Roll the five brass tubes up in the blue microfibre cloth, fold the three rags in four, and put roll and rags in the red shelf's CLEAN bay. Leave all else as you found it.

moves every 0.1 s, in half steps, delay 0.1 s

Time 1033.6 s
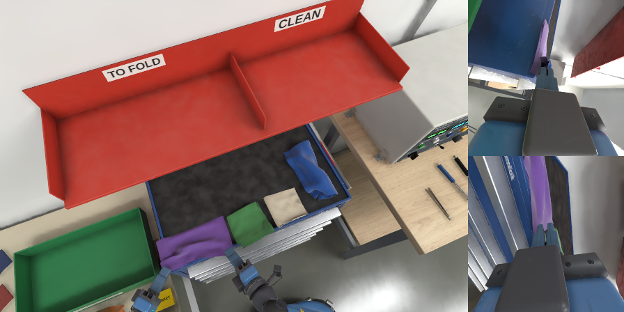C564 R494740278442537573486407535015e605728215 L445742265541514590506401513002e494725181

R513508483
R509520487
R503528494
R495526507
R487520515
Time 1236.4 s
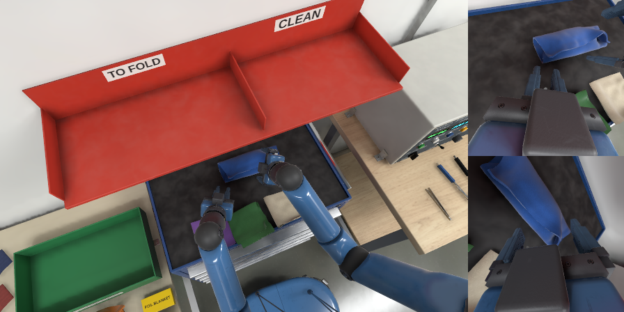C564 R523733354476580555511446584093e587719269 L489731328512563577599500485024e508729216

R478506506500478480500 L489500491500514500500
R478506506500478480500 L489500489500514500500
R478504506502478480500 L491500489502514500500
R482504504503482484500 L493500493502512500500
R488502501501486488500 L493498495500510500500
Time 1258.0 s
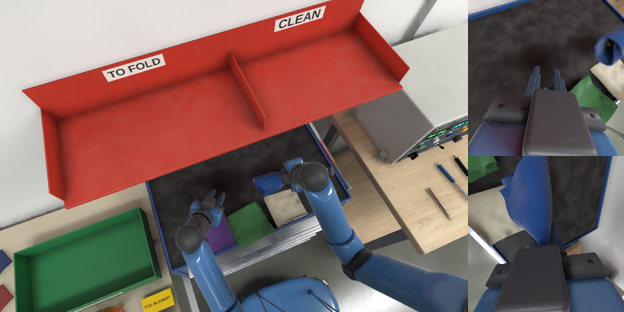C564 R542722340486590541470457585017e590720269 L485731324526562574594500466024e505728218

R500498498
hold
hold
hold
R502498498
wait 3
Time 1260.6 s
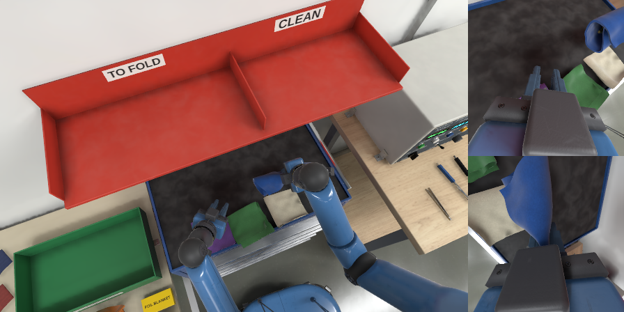C564 R542722340486590541470456585017e590717265 L488731314526562574594500467024e508728209

R492498527 B486500499
R492498527 B485500500
R491496529 B484500500
R491496529 B484500500
R491498529 B484500500
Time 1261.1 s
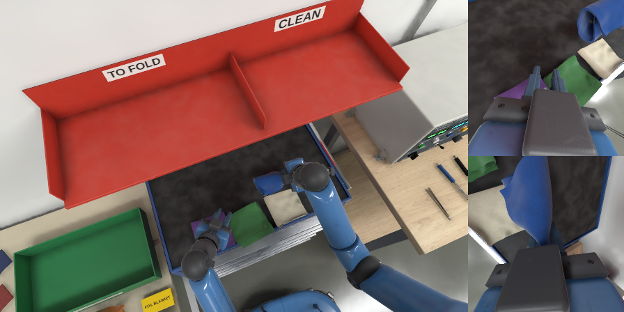C564 R542722340486590541470456585017e590714262 L491731307527562574594500466024e511728201

R491498529 B484500500
R491498531 B484500500
R491498531 B484500500
R491498531 B483500500
R491496529 B483500500
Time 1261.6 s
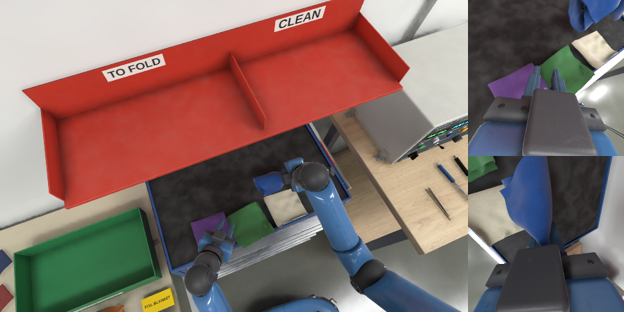C564 R542722340486590541470456585017e591710259 L494731298527562574594500466024e514728192

R490496527 B484500500
R490496527 B484500500
R491498529 B485500500
R493498529 B485500500
R492496527 B486500500
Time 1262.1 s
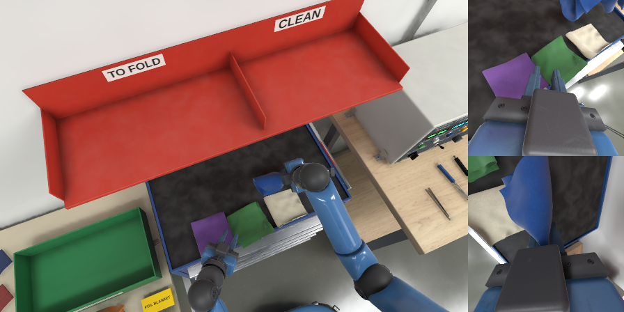C564 R542722340486590541470456585017e591705256 L496731289527562574594500466024e516728184

R492498525 B486500499
R492496523 B487500499
R494498521 B488500500
R494498519 B489500500
R494498519 B490500500
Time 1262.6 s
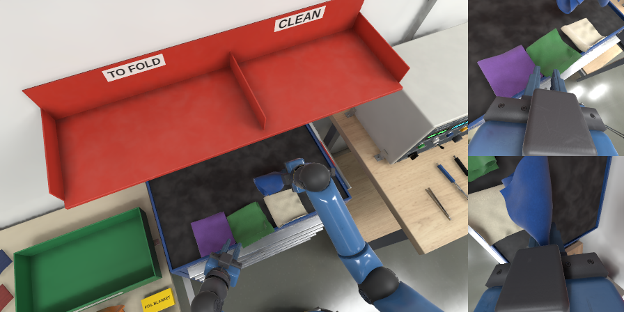C564 R543722339486590541470456585017e592700253 L499731283527562574594500466024e519728177

R496498518 B491500500
R495498516 B491500500
R497498512 B492500500
R497496508 B494500500
R497496508 B496500500
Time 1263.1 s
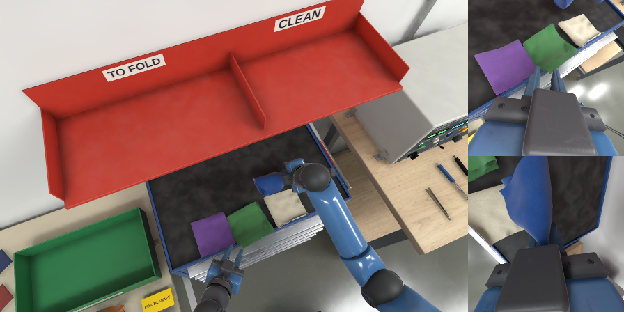C564 R543722339486590542470456585017e592696252 L500731278527562574594500466024e520728172

B496500500
R499500506
B499500500
hold
hold
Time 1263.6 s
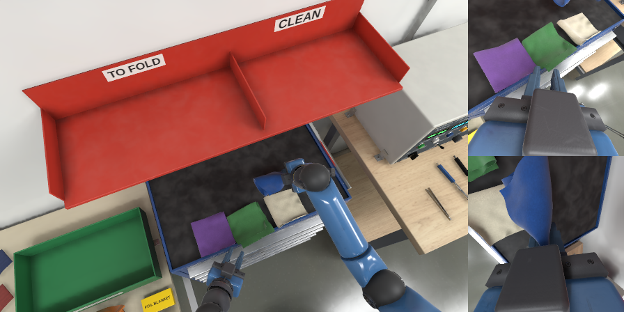C564 R543722340486590542470456585017e592695251 L501731277527562574594500466024e521728170

hold
hold
hold
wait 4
R500490500e500492500 L500492498e500492500
R500476500e500478500 L500478498e500480500
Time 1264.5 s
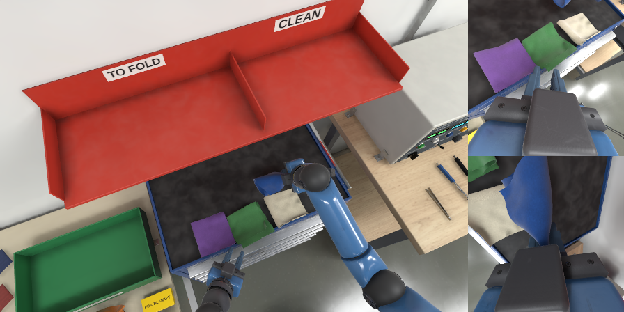C564 R543722339486590542470456585017e592695251 L501731277527562574594500466024e521728170

R500462498e500466500 L500464500e500466500
R502452498e500458500 L502452500e498460502
R502446498e498456502 L502446498e498458504
R500452498e500458502 L500454498e498460502
R500456500e500460500 L500458500e500460500
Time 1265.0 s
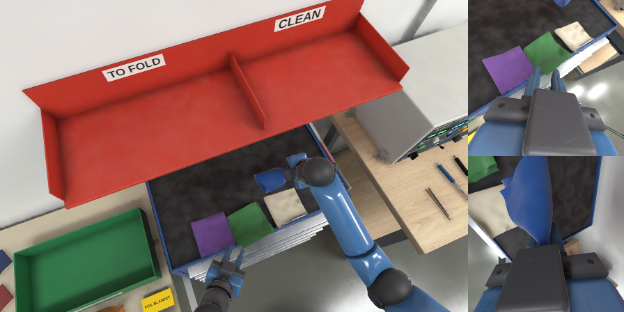C564 R543712339486590542470456585017e592685251 L501720277527562574594500466024e520719171

R500460500e500460500 L500462500e500460498
R500458500e500460500 L500460500e500460500
R500458498e500460500 L500460498e500460500
R502460498e500460500 L500460498e500460498
R502468498e502464498 L502468498e504460496
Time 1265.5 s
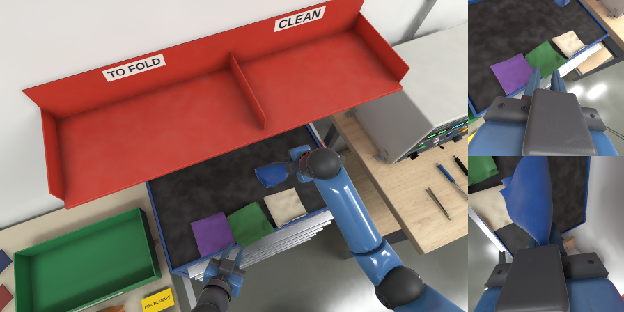C564 R543700340486590542470456585017e592674251 L501709277527562574594500466024e520708171

R500482498e502476498 L502482498e503472494
L500496500
hold
hold
hold
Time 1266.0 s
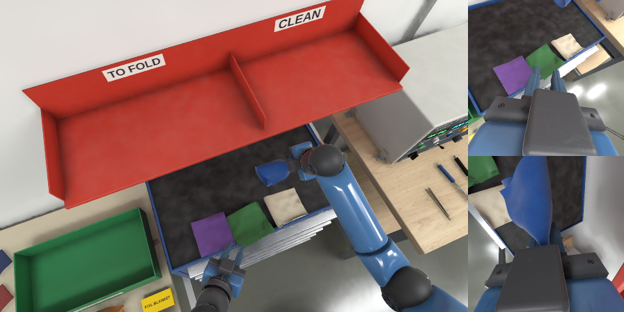C564 R543697339486590542470456585017e592669251 L501705277527562574594500466024e521702170

hold
hold
hold
hold
R502496500
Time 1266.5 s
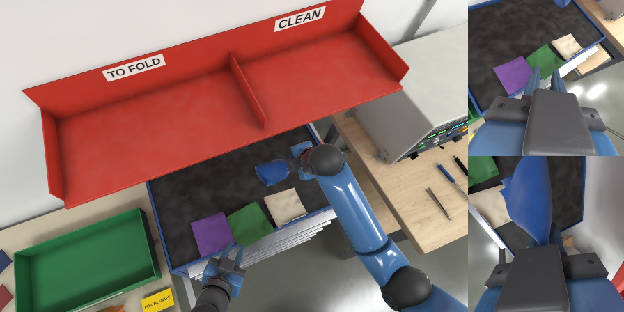C564 R543696339486590542470456585017e592669251 L501705277527562574594500466024e521702170

R508490499
R518480498
R526470498502498500500
R532466497 L502498498
R534464497500498502500
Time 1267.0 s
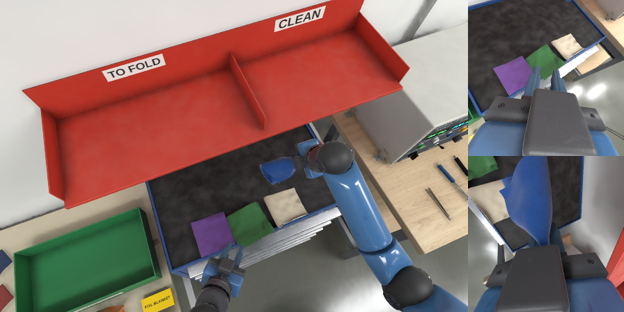C564 R547692339485589542470455584017e593670251 L501705277527562574594500466024e521702170

R532462497
R530460501502498500500
R528460503
R527458506502500500500
R525458506502500502500
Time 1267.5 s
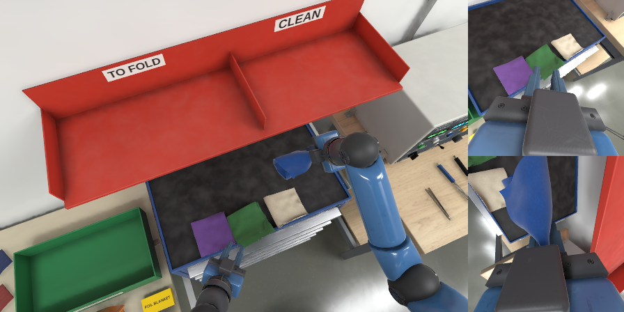C564 R556681340484589543469454583017e597670253 L501705277527562574594500466024e521702170

R525458506502498502500
R527456508
R527456508502500500500
R525458506502500500500
R523456508
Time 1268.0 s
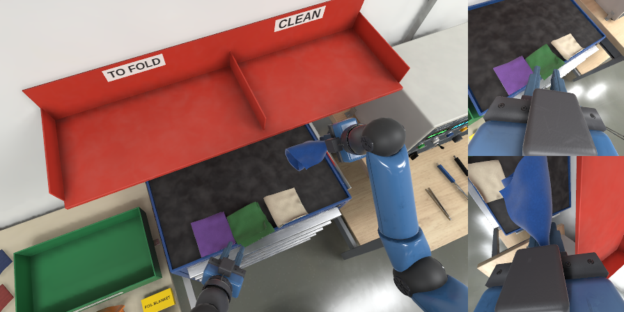C564 R563670342483588544469453582017e599666257 L501705277527562574594500466024e521702170

R523456508502498502500
R521458510
R519456510
R517454513500498500500
R515454515
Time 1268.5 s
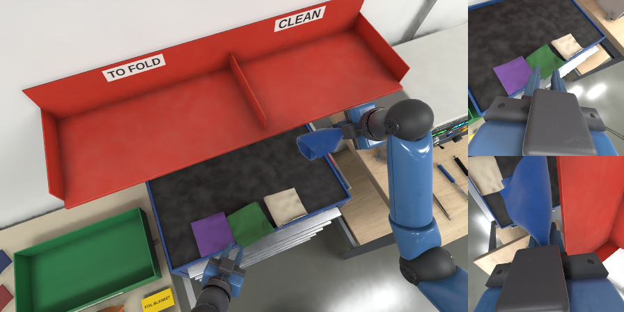C564 R568658345482587545468451581017e601661262 L501705277527562574594500466024e521702170

R512458517
R510464521500498498500
R505472530
R499480536498500498500
R497488534
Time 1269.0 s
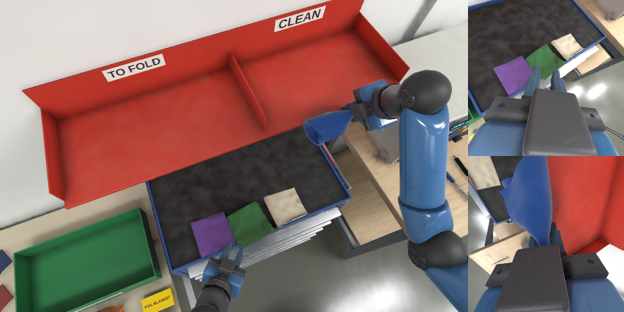C564 R571649352482588544466453581017e602651268 L501705277527562574594500466024e521702170

R498492526498500500500
R499494512
R500494502500500500500
R500496498
hold
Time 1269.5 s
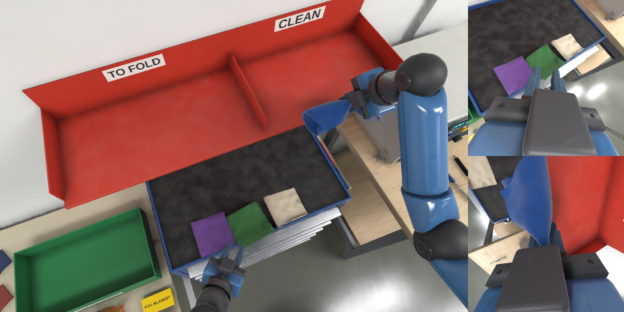C564 R570648357483589542466455582017e602643272 L501705277527562574594500466024e521702170

hold
hold
hold
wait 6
B502500500
B504500500
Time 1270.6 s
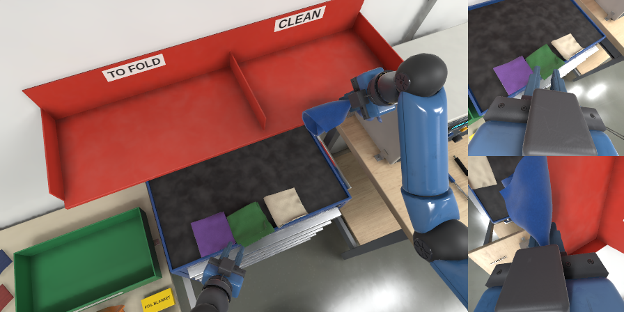C564 R570648357483589542466454582017e602643272 L501705277527562574594500466024e521702170

B505500500
B506500500
B508500500
B509500500
B509500500
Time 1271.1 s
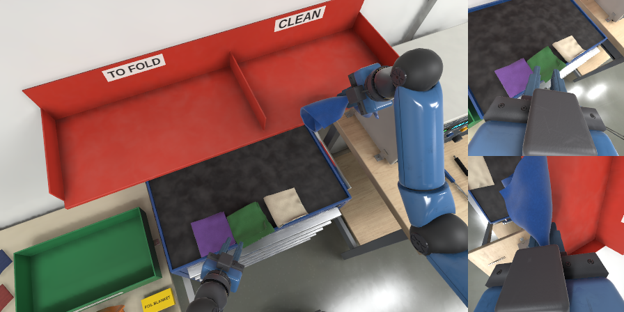C564 R569648360483589542466454582017e601643275 L500705280527562574594500466024e520702173

B510500500
B510500500
B510500500
B510500500
B509500500
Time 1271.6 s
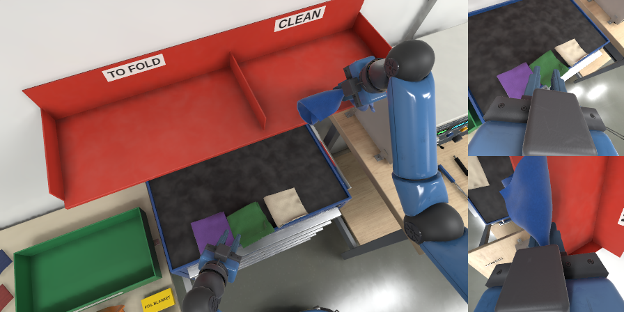C564 R567648365483589542466455582017e599643280 L498705285527562574594500466024e518702178

B508500500
B507500500
B506500499
B505500499
B504500500
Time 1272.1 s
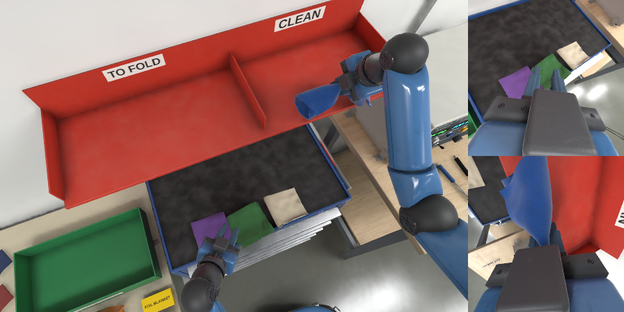C564 R567648369483589542466455583017e598643284 L497705290527562574594500466024e517702183

hold
hold
B501500500
B503500500
B505500500
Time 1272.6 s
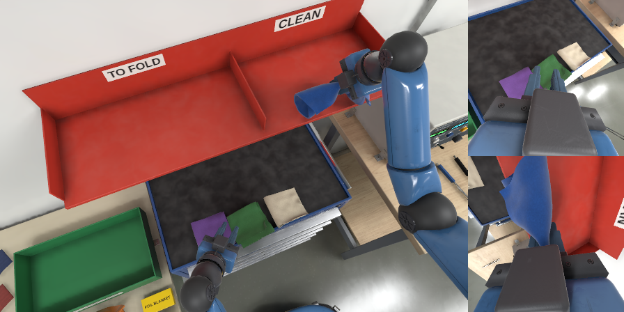C564 R566648370483589542466454582017e598643285 L497705290527562574594500466024e517702184

B506500500
B507500500
B508500500
B509500500
B510500500
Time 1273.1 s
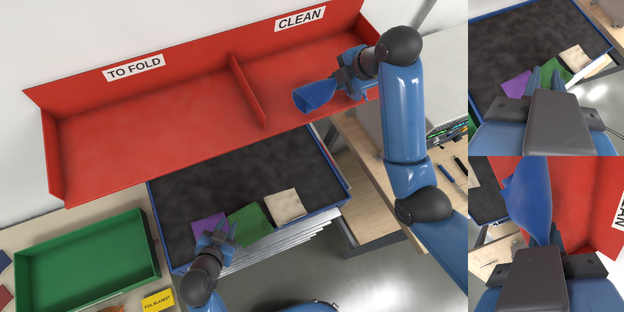C564 R565648374483589542466455582017e597643288 L495705294527562574594500466024e516702187

B510500500
B510500500
B510500500
B509500500
B508500500
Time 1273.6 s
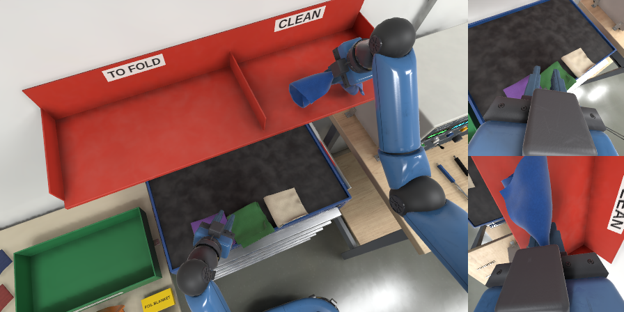C564 R563648379483589542466455582017e595643294 L494705299527562574594500466024e514702192

B507500500
B506500500
B505500500
B504500500
hold
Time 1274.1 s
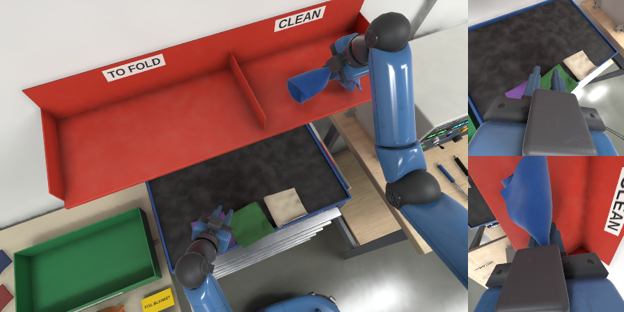C564 R562648383483589542466455582017e594643297 L493705303527562574594500466024e513702196

hold
B501500500
B503500500
B505500500
B506500499
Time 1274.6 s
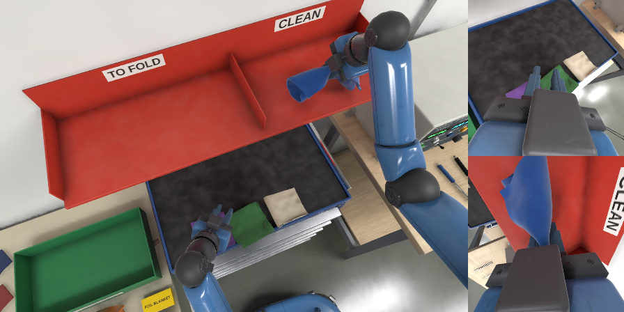C564 R562648383483589542466454582017e593643298 L492705303527562574594500466024e512702197

B508500499
B509500500
B509500500
B509500500
B510500500
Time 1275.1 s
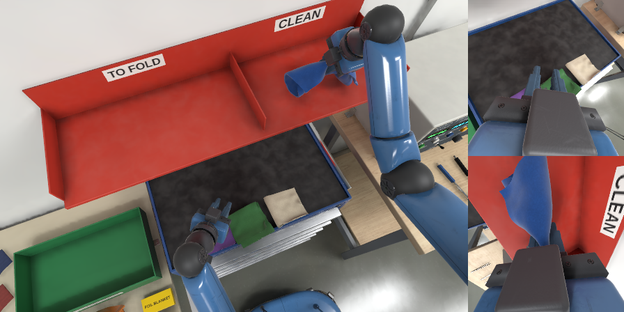C564 R561648388483589542467455583017e592643302 L491705309527562574594500466024e511702201

B510500500
B509500500
B509500500
B509500500
B507500500
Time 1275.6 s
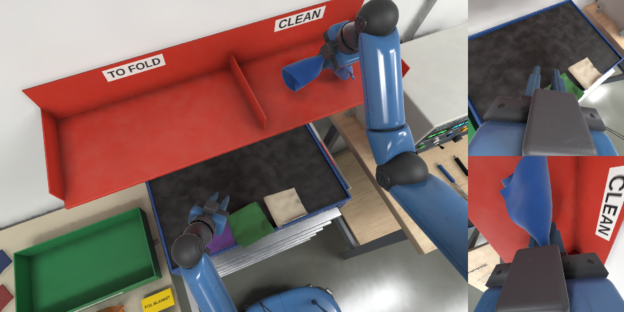C564 R559648393483589542467455583017e591643307 L490705313527562574594500466024e509702206

B506500500
B505500500
hold
B501500500
R502496496
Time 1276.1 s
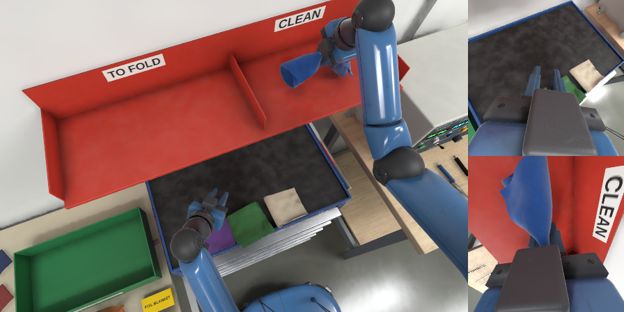C564 R558648396483589542466455583017e590643310 L489705316527562574594500466024e509702209

B502500500
B503500500
B505500500
B506500500
B508500500
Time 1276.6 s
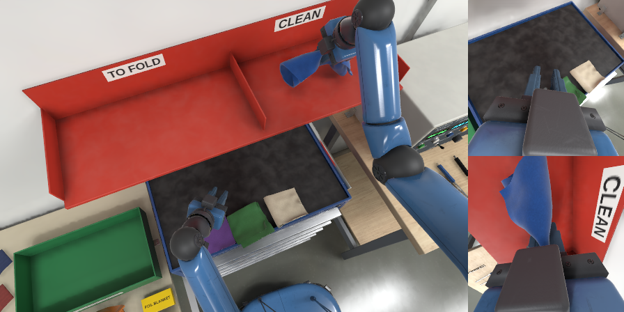C564 R558648397483589542467454582017e589644311 L488705317527562574594500466024e508702210

B509500500
B509500500
B509500500
B510500500
B510500500
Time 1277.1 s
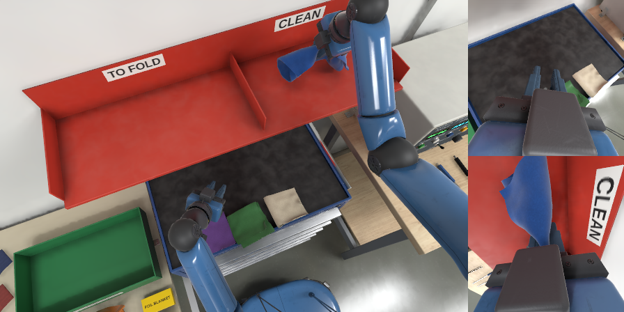C564 R557648402483589542467455583017e588644316 L487705322527562574594500466024e507702215

B510500500
B509500500
B508500500
B507500500
B506500499
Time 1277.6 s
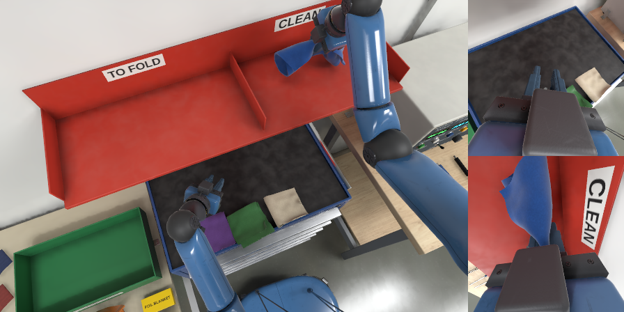C564 R555648407483589542466455583017e586644321 L485705327527562574594500466024e505702220

B505500499
B504500500
hold
B501500500
B503500500
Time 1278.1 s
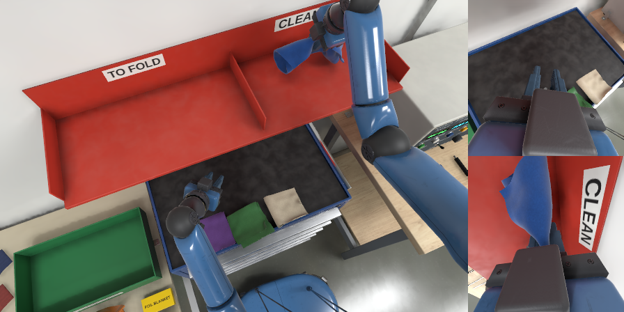C564 R555648409483589542467455583017e586644323 L485705329527562574594500466024e504702222

B504500500
B503500500
hold
hold
hold
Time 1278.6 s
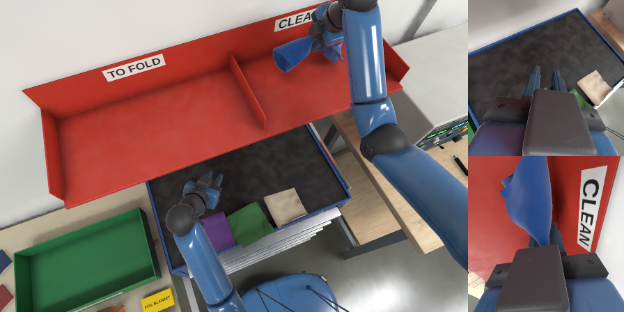C564 R554648410483589542467455583017e585644325 L484705331527562574594500466024e504702224

hold
hold
hold
hold
hold
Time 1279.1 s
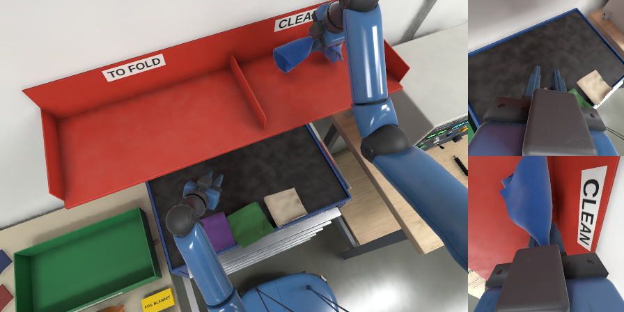C564 R554648410483589542467454583017e585644325 L484705330527562574594500466024e504702224

hold
hold
hold
R500498498498500498500
R500502498496500498500
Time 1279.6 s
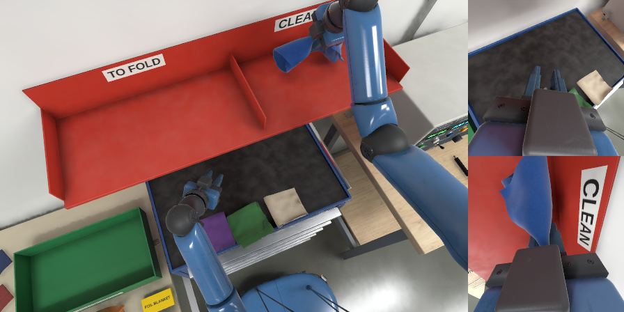C564 R554648410483589542467455583017e585644325 L484705330527562574594500466024e504702224

R498506500492500497500
R498508500490500497500
R498506500490500497500
R500506500490498495500
R498506500491498495500
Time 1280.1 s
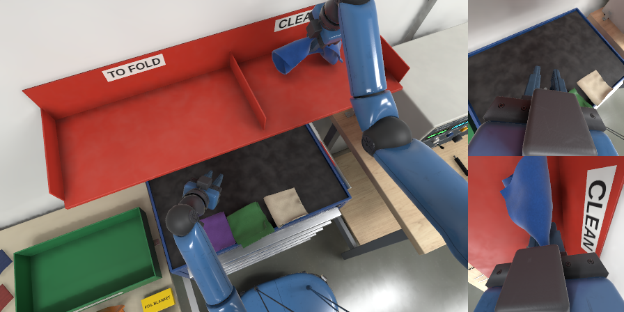C564 R554650410486593534465463586017e585639326 L484705330527562574594500466024e504702224

R498506500492500497500
R498506500490500497500
R500506500490500495500
R500508500490500495500
R498510500490500497500
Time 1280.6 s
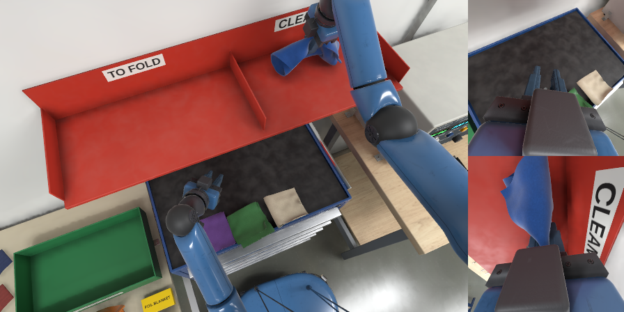C564 R553653411490596524463474589017e584631328 L484705330527562574594500466024e504702224

R498510500490500497500
R500514498491500495500
R500514498494500497500
R500514498494500499500
R500512498
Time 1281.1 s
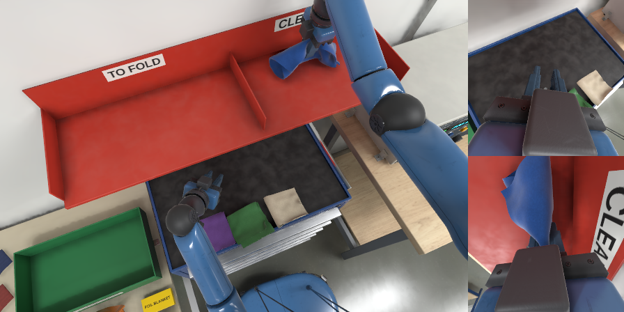C564 R553657411493598516462483591017e583622329 L484705330527562574594500466024e504702224

R500508500
R502506500500500498500
hold
R500500498
hold
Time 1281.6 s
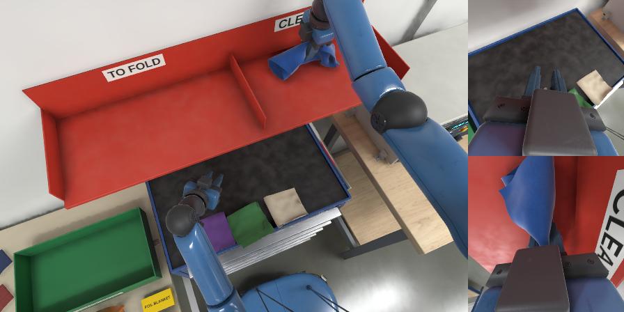C564 R553659411494599515462484591017e583621329 L484705330527562574594500466024e504702224

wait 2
R502500500
R510500501498502502500 B500500503
R522500502498504500500 B500500507
R534500501500506500500 B500500512
R542500502500506500500 B500500515
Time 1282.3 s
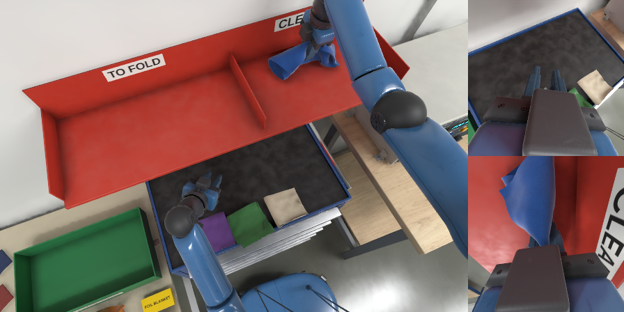C564 R553659411494599514463485591017e583621330 L483705329526562574594500467024e504702223

R548500502500506500500 B500500518
R550498502500506500500 B500500518
R546500502500506500500 B500500517
R540500502500506500500 B500500515
R528500501500504500500 B500500511
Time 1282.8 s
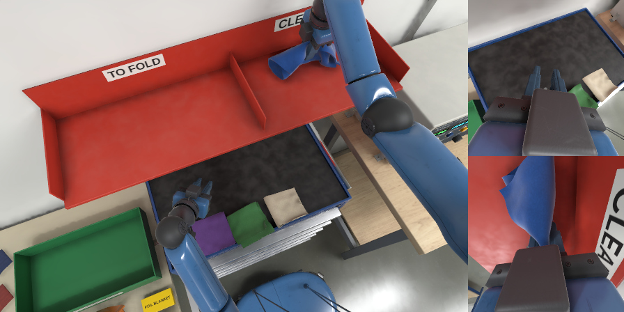C564 R553659411494599515462484591017e581629332 L476705324521562575596500473024e503702219

R516500501 B500500506
R506500499
hold
hold
R498498502
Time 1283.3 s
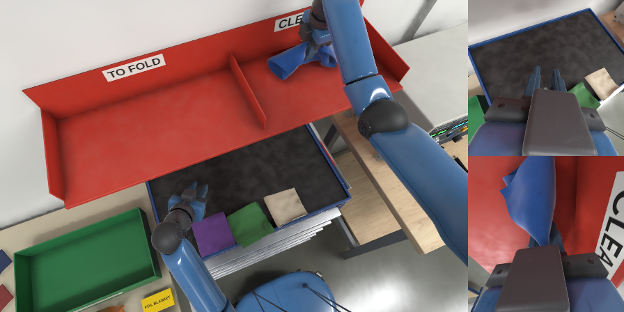C564 R553659411494599515462484591017e581631332 L473705322520562576597500475024e503702217

R499498506
R497500510
R495500512
R495502510500502500500
R497504508
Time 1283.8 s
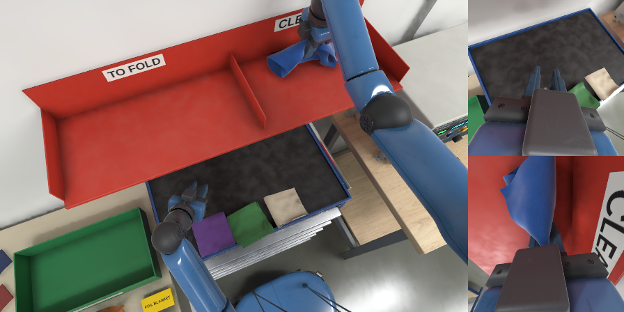C564 R552659413494599514462484591017e581627333 L473705321520562576597500475024e503702217

R499506506
R500508502
hold
hold
R500508502
